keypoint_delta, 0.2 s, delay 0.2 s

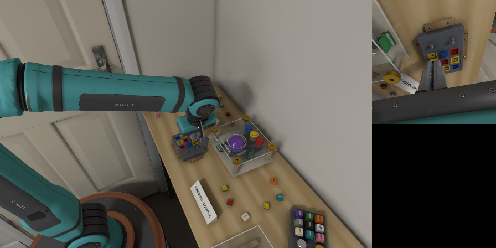R -12 579 522, -10 96 26, -92 0 -38, 3. Camera 632, -5 70 71, 100 7 0

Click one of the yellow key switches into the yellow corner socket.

R500521500497499498505499501
